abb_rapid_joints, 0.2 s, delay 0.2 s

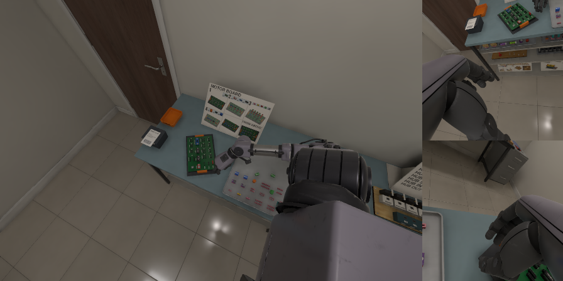R joints -32 41 108 73 -46 -64, 263 -352 80, 4 5 -100, 56 82 6, 28, tips 15 25 124, 22 68 126, 5 68 125, -11 40 65, -27 38 59. L joints 4 47 139 74 -100 -6, 346 280 370, -23 8 -97, -55 81 20, 96, tips 15 12 123, 26 -105 124, 5 -106 125, -16 -106 122, -40 -102 103. Torso joints 660. Base. Head -64 60. Camera 189 -60 936, 22 -45 -87, -90 -44 0
T_ROB_R: MoveAbsJ [-32.1,40.6,107.6,73.2,-46.4,-64.1], vmax, fine, tool0;
T_ROB_R: g_MoveTo 28.0;
T_ROB_R: Set_thumb [14.8,25.2,124.3];
T_ROB_R: Set_index [22.3,68.1,125.6];
T_ROB_R: Set_middle [5.0,68.2,125.3];
T_ROB_R: Set_ring [-11.3,40.2,65.1];
T_ROB_R: Set_little [-27.1,37.8,58.8];
T_ROB_L: MoveAbsJ [3.5,46.8,139.2,74.3,-100.0,-5.6], vmax, fine, tool0;
T_ROB_L: g_MoveTo 96.0;
T_ROB_L: Set_thumb [15.1,12.0,123.1];
T_ROB_L: Set_index [25.9,-105.5,124.4];
T_ROB_L: Set_middle [5.0,-106.2,125.3];
T_ROB_L: Set_ring [-16.1,-106.3,121.7];
T_ROB_L: Set_little [-39.7,-102.0,103.2];
Set_torso [659.8];
Set_base [0.0,0.0,0.0];
Set_head [-64.0,60.1];

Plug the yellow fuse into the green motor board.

T_ROB_R: MoveAbsJ [-40.2,38.5,114.7,74.0,-60.6,-87.2], vmax, fine, tool0;
T_ROB_R: g_MoveTo 28.3;
T_ROB_R: Set_thumb [14.9,25.6,124.1];
T_ROB_R: Set_index [22.3,67.3,125.8];
T_ROB_R: Set_middle [5.0,68.3,125.3];
T_ROB_R: Set_ring [-11.5,40.0,66.1];
T_ROB_R: Set_little [-27.4,37.8,58.9];
T_ROB_L: MoveAbsJ [3.6,46.8,139.2,74.3,-100.0,-5.7], vmax, fine, tool0;
T_ROB_L: Set_thumb [15.0,12.0,123.1];
Set_base [-0.1,0.1,0.0];
